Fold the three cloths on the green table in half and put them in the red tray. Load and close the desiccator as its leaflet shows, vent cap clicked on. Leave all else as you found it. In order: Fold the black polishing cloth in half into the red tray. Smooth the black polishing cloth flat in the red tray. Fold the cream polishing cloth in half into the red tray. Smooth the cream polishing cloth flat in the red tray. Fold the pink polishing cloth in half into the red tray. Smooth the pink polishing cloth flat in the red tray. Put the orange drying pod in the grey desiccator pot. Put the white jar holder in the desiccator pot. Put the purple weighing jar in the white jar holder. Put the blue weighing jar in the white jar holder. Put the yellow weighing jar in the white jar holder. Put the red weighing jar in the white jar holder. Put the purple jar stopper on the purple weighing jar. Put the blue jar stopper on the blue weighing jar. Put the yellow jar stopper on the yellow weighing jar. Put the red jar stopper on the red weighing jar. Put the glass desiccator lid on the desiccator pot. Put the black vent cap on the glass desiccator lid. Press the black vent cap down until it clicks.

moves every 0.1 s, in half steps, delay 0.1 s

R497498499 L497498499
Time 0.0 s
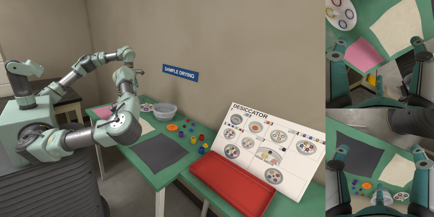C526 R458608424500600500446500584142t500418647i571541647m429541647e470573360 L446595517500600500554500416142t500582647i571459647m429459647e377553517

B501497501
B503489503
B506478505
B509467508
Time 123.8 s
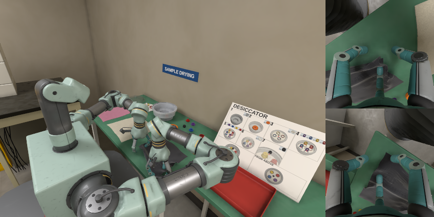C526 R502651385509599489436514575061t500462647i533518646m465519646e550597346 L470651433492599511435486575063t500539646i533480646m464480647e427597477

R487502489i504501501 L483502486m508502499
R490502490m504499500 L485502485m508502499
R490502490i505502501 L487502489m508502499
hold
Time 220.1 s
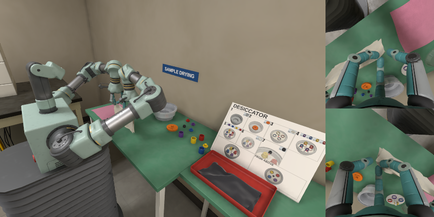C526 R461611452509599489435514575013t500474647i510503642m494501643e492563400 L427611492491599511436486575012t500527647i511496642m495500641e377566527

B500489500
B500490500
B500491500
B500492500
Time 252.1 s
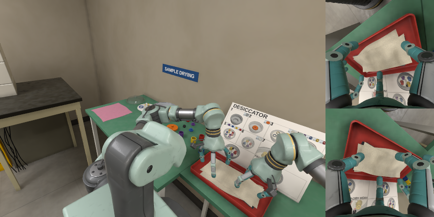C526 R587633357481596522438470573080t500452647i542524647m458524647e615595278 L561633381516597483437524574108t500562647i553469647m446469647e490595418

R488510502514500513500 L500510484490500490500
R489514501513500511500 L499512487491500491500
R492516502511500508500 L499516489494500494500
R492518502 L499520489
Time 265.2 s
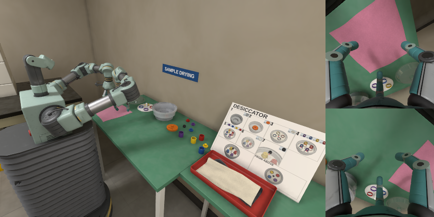C526 R437625502508599489435514575081t500451647i542524647m458524647e459573443 L398626547491599510435487575108t500562646i553469647m446469647e342575574

hold
hold
hold
hold
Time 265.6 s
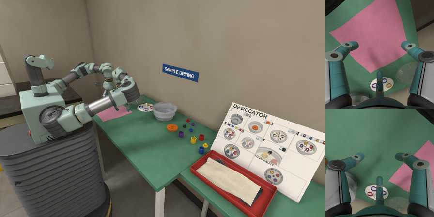C526 R437625502508599489435513575081t500451647i542524647m458524647e459573444 L398626547491599510435487575108t500562646i553469647m446469647e342576574

R497500502t500507500i494497500m506497500 L495500503t500494500i494504500m506504500
R493502504t500512500i490494500m510494500 L493502504t500489500i490506500m510506500
R489508509t500508500i493496500m507496500 L489506509i490506500m511506500
R484512516t500505499i494496499m506497499 L483512514t500492500i490506500m511506500
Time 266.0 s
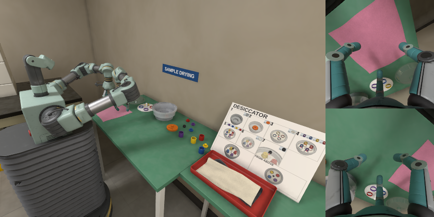C526 R436626503508599489435514575066t500460647i536521647m464520647e458573444 L397626548491599510435487575093t500554646i547473647m453473647e341576574

R477518524t500503500i497498500m503499500 L475518525i490506500m510506500
R472522532t500505499i496497499m505498499 L469522531t500496500i490506500m510506500
R467526535502498499500t500509498i491495498m509495498 L467526535t500494500i491505500m509505500
R468528536t500501500i499500500m501499500 L465526536502498499500t500488500i496503500m504503500
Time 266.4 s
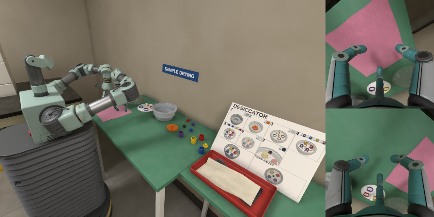C526 R433629508508599489435514575056t500465647i531518646m469518646e457575449 L393630553491599510435487575071t500548646i536479647m464479647e337578577

R467528535 L465526536t500495500i499501500m501501500
R468526534501500497500t500496501i504502501m496502501 L467524535t500496500i494504499m506504499
R468526534 L466526533t500497500i498501500m502501500
R469526535 L466526533i496502499m503502499
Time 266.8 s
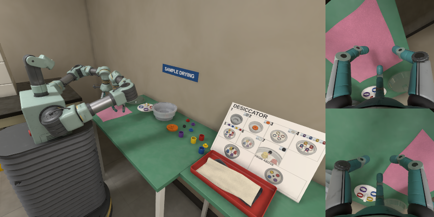C526 R427635514510599490435514575054t500465647i530518646m470517646e454579457 L387635559492599510435487574058t500540647i531482646m469483646e329582580

R468528534 L467526532t500491499i492504498m508504498
R470530533502498499500 L470526533502500499500t500499500i499500500m501500500
R475530525 L473528526t500499500i503498501m497498501
R481528520 L478528519
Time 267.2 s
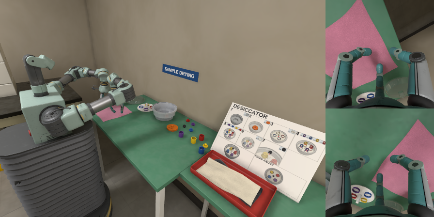C526 R422640521510599490435515574056t500464647i531518646m469518646e450582464 L382640566492599511434487574048t500535646i527485646m474485646e321585582

R488528511 L487528510
R493526504 L494526506
R497526499 L498524501
R499524498 L499524498
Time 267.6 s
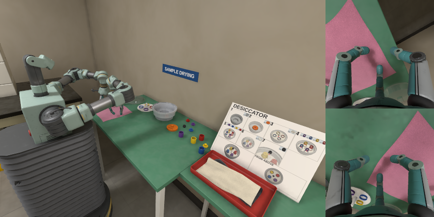C526 R420645524510599490435514574056t500464647i531518646m469518646e448586468 L380646568492599511434486574055t500536646i531482647m469482647e318589583

R499522498 L498520497
R499518498 L499516498
R498512497 L501512497
R500506496
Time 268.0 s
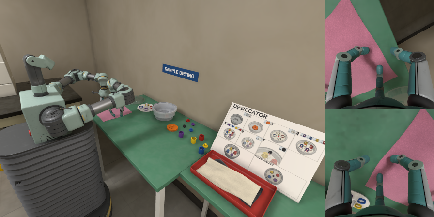C526 R420650524510599490435514574056t500464647i531518646m469518646e448589468 L379650569492599511434486574056t500536646i531482647m469482647e317591584

L500502496
hold
hold
R499498498
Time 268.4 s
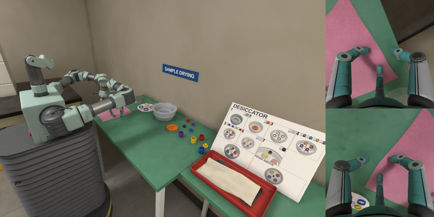C526 R420650524510599490435514574056t500464647i531518646m469518646e449590468 L379651568492599511434486574056t500536646i531482647m469482647e318592584

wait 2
R501500497 L499498498
R501502497 L499500498
R500504496 L499502498
R500504496 L501502497
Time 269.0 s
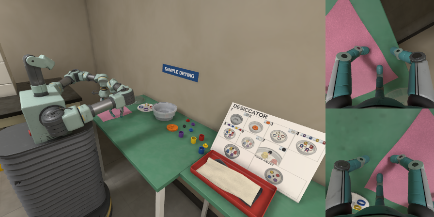C526 R420651524510599490435514574056t500464647i531518646m469518646e449590469 L379651569492599511434486574056t500536646i531482647m469482647e317592584

R500504496 L499502498
R501504497 L499504498
hold
hold
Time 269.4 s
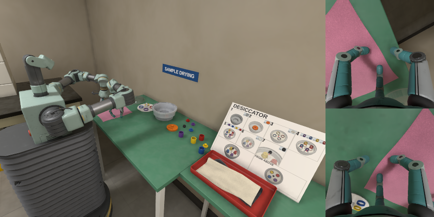C526 R419651524510599490435514574055t500464647i530518646m469518646e449591468 L379651568492599511434487574056t500536646i531482646m469482647e317593584

L499502498
hold
hold
Ri502501502
hold
Lm501500500
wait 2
R502504499t500509500i493496500m507496500 L502502499t500492500i493504500m507504500
R503504501t500512500i490494500m510494500 L504502500501500502500t500488500i490506500m511506500
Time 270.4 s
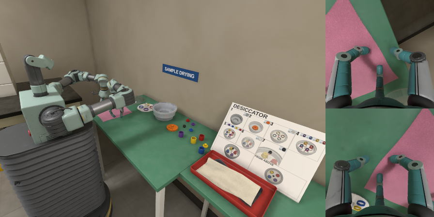C526 R420651524510599490435514574055t500464647i530517647m469518646e449591468 L379651568492599511434487574055t500535646i531482646m469482647e317593584

R505504504500500500500t500512500i489494500m510494500 L508502502t500488500
R508504507t500511500i500501500m510494500 L511502503501500502500t500489500i501499500m511506500
R509504509499500498500t500505500i501502499m504498500 L511502503t500497499i496502498m504503498
R509504509t500504500m504498500 L511502503t500494498i490505497m508505497
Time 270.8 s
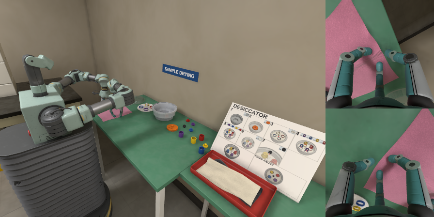C526 R420651525509599490434513574036t500479647i530515647m480511647e448591469 L381651569491599510435486574034t500521647i527486647m480488647e319593584

R507504508t500502499i492499499m502499499 L510502501t500492496i483509495m512507494
R505502509t500505497i486496497m506497497 L510500501t500491496i484508494m512507494
R505502509t500502499i495502499m502499499 L510498501t500493498i489506496m509505496
R507502508t500505499i493500499m506497498 L510498501t500504504i504497504m494497505
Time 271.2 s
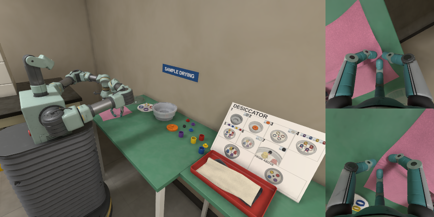C526 R421652526509599489434514574027t500483645i527513646m485509645e447591470 L382652570491599510435486574008t500513642i512493642m492495641e321593584

R506500506t500498502i496500502m499500502 L509498500i505497505
R504500507i491498502 L507500501t500504502i503498503m496498503
R504500507t500498501i495501501m497502502 L506502499t500495498i494503498m506503498
Rt500505498i493501498m505497498 L504504500t500493497m507504497
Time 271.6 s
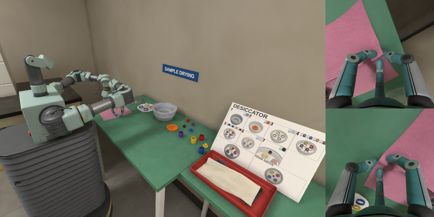C526 R421651528509599489434514574027t500483647i527510647m485509646e447590471 L384652570491599511434486574016t500517646i515492645m488493645e322593583

Rt500501500i494502499m501499500 Lt500496498i495502498m504502498
Rt500504498i490499497m506496497 Lt500500501i498500500m500500501
R502502499t500506497i486495495m509495495 Lt500502501i500499501m498499501
Rt500509496i484494494m512494494 L500500500t500502502i501498502m497498502
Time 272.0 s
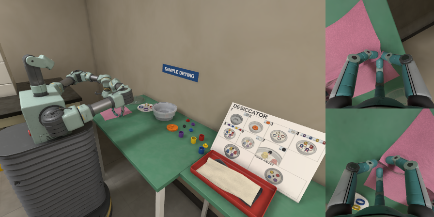C526 R422652528510599490434514574018t500486645i521510645m488506645e446590471 L384653570491599510435486574007t500512645i512494644m492495644e322593583

Rt500506497i490495496m508496496 Lt500502501m497498502
Rt500492504i502502505m491506505 Li501498502m497498502
Rt500489505i505503506m487507506
Rt500489504m487507506
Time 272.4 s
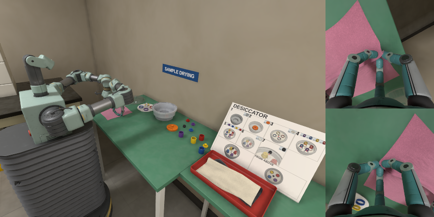C526 R422652529510599490434514574009t500488645i512507644m492505644e446591471 L384652570491599510435486574009t500513646i513494645m491495644e322593583

Rt500496501m494503503 Li502497502m497498502
Ri506503503m495503502
Rt500502499
Ri507504503
Rm495503502 Lt500501501
Ri508504503 Lt500505499i496501500m505503497
Rm495503502 Li493503496m506504496
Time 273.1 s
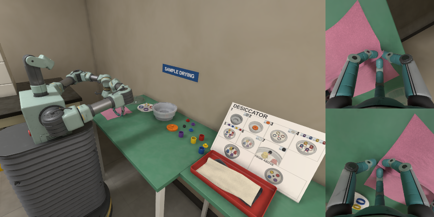C526 R422652529510599490435514574017t500482646i513508646m486508646e446590471 L384652570491599510434486574010t500514646i513494645m491495645e322593583

Ri508505503 Lt500505499m506504496
Ri509505503 Lt500508501i493503496m506504496
Rm495503502 Lt500508502i493502496m507503496
Lm507503496
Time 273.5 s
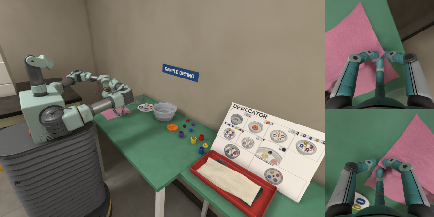C526 R422652529510599490435514574019t500482646i514508646m485509646e446590471 L384653570491599510435486574009t500520645i511496643m494498642e322593583

hold
Ri508505503 Li493501497m507502496
hold
Ri509505503
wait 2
Rt500495500i493496497m507496497
hold
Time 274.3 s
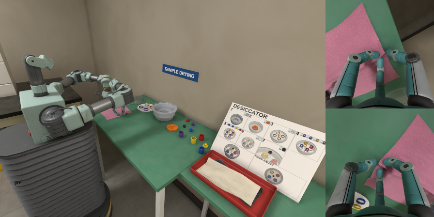C526 R422652529510599490435514574020t500482646i516509646m484509647e446590471 L384653570491599511435486574012t500526647i511497643m495499641e322593583

Rt500495500
Rt500495500i493496496m507496496
Rt500496500i493496496m506496496
Ri493497496m506496496
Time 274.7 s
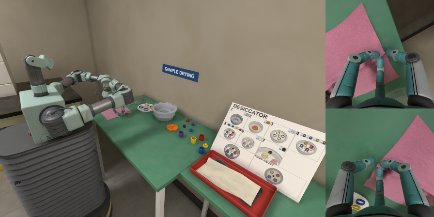C526 R422652529510599490434514574013t500476646i509505643m492505643e446591471 L384653570491599511434486574012t500526647i511497643m495499641e322593583

Ri493497496m507497496
hold
hold
Ri493498496m507498496
hold
R502498495
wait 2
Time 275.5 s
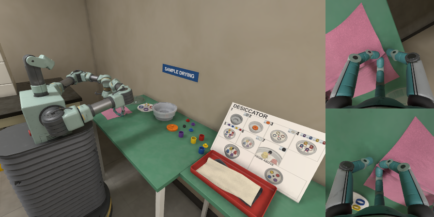C526 R422652529510599490434514574013t500474646i508503642m492503642e446591471 L384653570491599511435486574012t500526647i511497643m495499641e322593583

hold
R501496497
R501492497 L499494498
R501488497 L501488497
R500484496 L501482497
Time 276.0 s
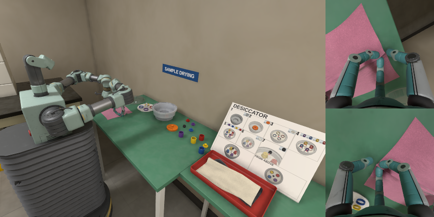C526 R422652528510599490435514574013t500474646i508503642m492503642e447591471 L384653570491599511435486574012t500526647i511497643m495499641e322593583

R500480496 L501478497
R498476497 L498476497
R499476498 L498474497
R499476498 L498474497
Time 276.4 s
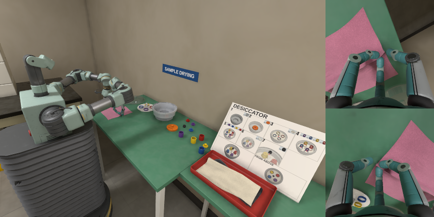C526 R422649528510599490434514574013t500474646i508503642m492503642e446588471 L385649570491599511435486574012t500526647i511497643m495499641e322591583

R501476497 L501474497
R501474497 L501474497
R501474497 L501474497
R499474498 L498474497
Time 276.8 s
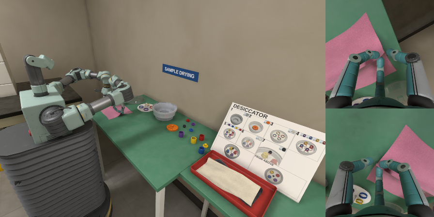C526 R422645528510599490435514574013t500474646i508503642m492503642e446586471 L385645570491599511434486574012t500526647i511497643m495499641e322589583

R498478497 L498476497
R498480497 L499478498
R498484497 L501482497
R501488497 L501488497
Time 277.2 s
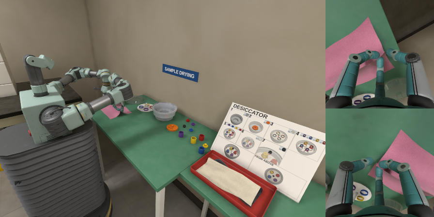C526 R422641529510599490434514574013t500474646i508502642m492502642e445583470 L384641570491599511435486574012t500526647i511497643m495499641e322586582

hold
hold
hold
R498494497 L499494498
R498490497 L498490497
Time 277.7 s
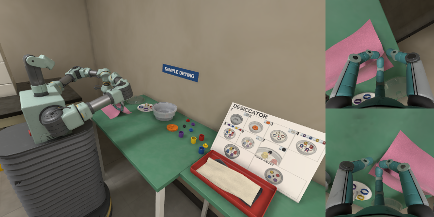C526 R422640529510599490434514574013t500474646i508502642m492502642e445582470 L385641570491599511435486574012t500526647i511497643m495499641e322585582

R498482497 L498482497
R497476495 L497474495
R497466495 L497466495
R496460493 L497458495
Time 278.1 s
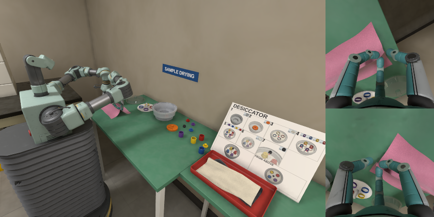C526 R422637528510599490435515574013t500474646i508502642m492502642e445581470 L384638570491599511435486574012t500526647i511497643m495499641e322584582

R497456495 L497456495
R496454493 L497454495
R496454493 L496454493
R498454492 L498454492
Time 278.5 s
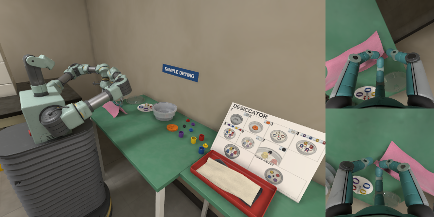C526 R421630528510599490435514574013t500474646i508502642m492502642e443576469 L384630570491599511435486574012t500526647i511497643m495499641e321580581

R498456488 L498454488
R499458482 L499456482
R501460472 L501460472
R502464462 L503464464
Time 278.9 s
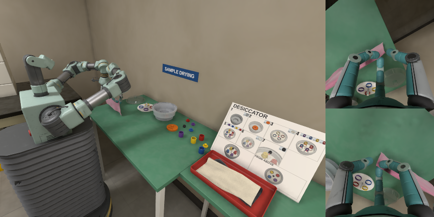C526 R421623526510599490434514574013t500474646i508502642m492502642e442570468 L383623568491599511434486574012t500526647i511497643m495499641e321575579

R503470452 L505470456
R505476447 L507474450
R506480446501502502500 L507478448
R506482446 L508480445
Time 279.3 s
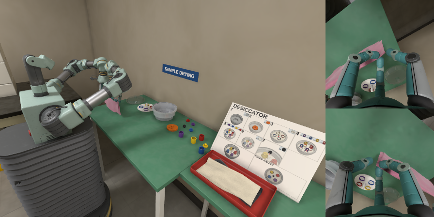C526 R421618518510599490434514574013t500474646i508502642m492502642e445567462 L384618560491599511435486574012t500526647i511497643m495499641e324571578

R506482446 L506482446
R505482444 L506482446
R505482444 L507482448
R505482444 L509482447498502501500
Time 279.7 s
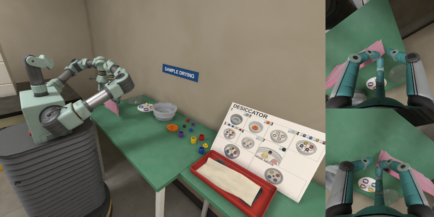C526 R422615509509599490435513575013t500474646i508502642m492502642e450565454 L386615551491599511435486574012t500526647i511497643m495499641e329569576

R505482444 L509482447
R506484446498502501500 L507482448
R506486453 L506484453
R504488461 L504486461
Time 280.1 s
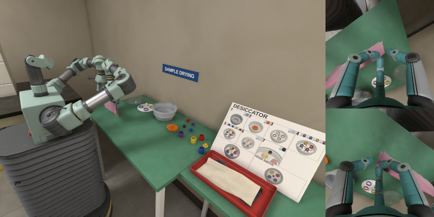C526 R423612500509599490435514575013t500474646i508502642m492502642e453564447 L387612542491599510435486575012t500526647i511497643m495499641e334567574

R501490474 L501490474
R499492482 L502492483
hold
L500496496
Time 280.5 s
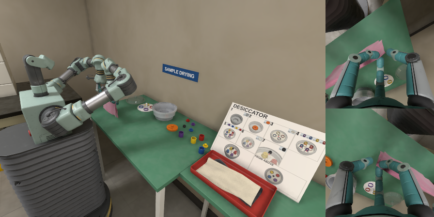C526 R424611495509599490436514575013t500474646i508502642m492502642e455563442 L388611538491599510435486575012t500526647i511497643m495499641e338566572

hold
hold
hold
hold
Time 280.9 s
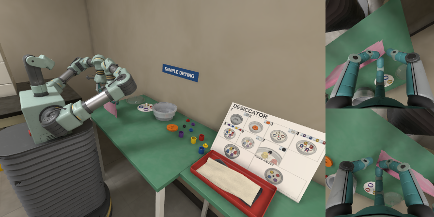C526 R424611495509599489436514575013t500474646i508502642m492502642e455563442 L388611538491599510435486575012t500526647i511497643m495499641e338566572

hold
hold
hold
hold
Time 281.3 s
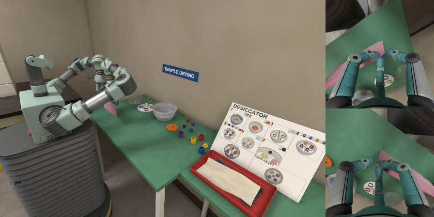C526 R424611495509599489436514575013t500474646i508502642m492502642e455563442 L388611538491599510435486575012t500526647i511497643m495499641e338566572

hold
hold
hold
hold
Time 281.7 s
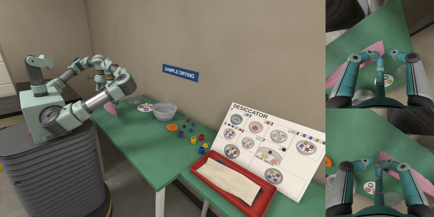C526 R424611495509599489436514575013t500474646i508502642m492502642e455563442 L388611538491599510435486575012t500526647i511497643m495499641e338566572

B500499500
B500498500
B500497500
R498498497 B500497500
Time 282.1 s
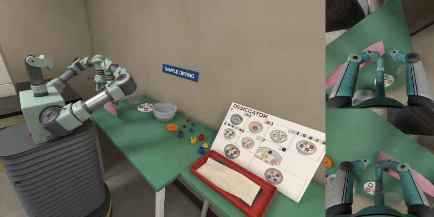C526 R424611495509599489436514575013t500474646i508502642m492502642e455563442 L388611537491599510435486575012t500526647i511497643m495499641e338566572

B500496500
B500495500
B500494500
B500494500
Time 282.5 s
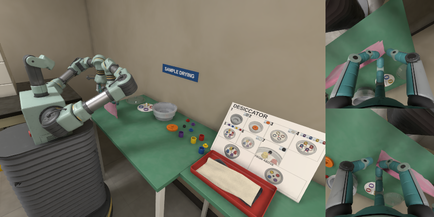C526 R425611494509599489436514575013t500474646i508502642m492502642e456563441 L389611536491599510435486575012t500526647i511497643m495499641e339566570

B500493500
B499493500
B499492500
B500491500
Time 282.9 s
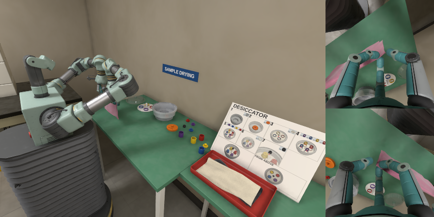C526 R427611491509599489436514575013t500474646i508502642m492502642e458563439 L391611534491599510435486575012t500526647i511497643m495499641e341566568

B500490500
B500490500
B500490500
B500490500
